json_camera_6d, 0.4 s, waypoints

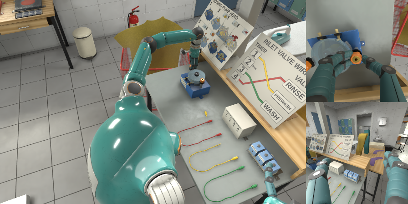R 411 234 614, 67 -52 53, 75 47 -47, 126, tips 0 -75 146, 12 74 147, -12 74 147. L 257 -241 1399, 1 65 76, -13 -76 64, 18, tips 0 18 145, 12 -18 146, -12 -16 146. Base. Camera 1050, -1 -65 -76
{"right": {"position": [0.411, 0.234, 0.614], "rotation": [0.007, -0.707, -0.707, 0.747, 0.474, -0.467], "gripper": 0.126, "thumb": [0.000, -0.075, 0.146], "index": [0.012, 0.074, 0.147], "middle": [-0.012, 0.074, 0.147]}, "left": {"position": [0.257, -0.241, 1.399], "rotation": [-0.992, 0.101, -0.077, -0.126, -0.756, 0.643], "gripper": 0.018, "thumb": [0.000, 0.018, 0.145], "index": [0.012, -0.018, 0.146], "middle": [-0.012, -0.016, 0.146]}, "base": [0.000, 0.000, 0.000]}

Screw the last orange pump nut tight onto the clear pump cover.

{"right": {"position": [0.410, 0.234, 0.614], "rotation": [0.006, -0.707, -0.707, 0.747, 0.474, -0.467], "gripper": 0.126, "thumb": [0.000, -0.075, 0.146], "index": [0.012, 0.074, 0.147], "middle": [-0.012, 0.074, 0.147]}, "left": {"position": [0.258, -0.241, 1.398], "rotation": [-0.718, -0.528, 0.453, 0.696, -0.547, 0.466], "gripper": 0.002, "thumb": [0.000, -0.001, 0.136], "index": [0.012, -0.003, 0.140], "middle": [-0.012, -0.003, 0.141]}, "base": [0.000, 0.000, 0.000]}
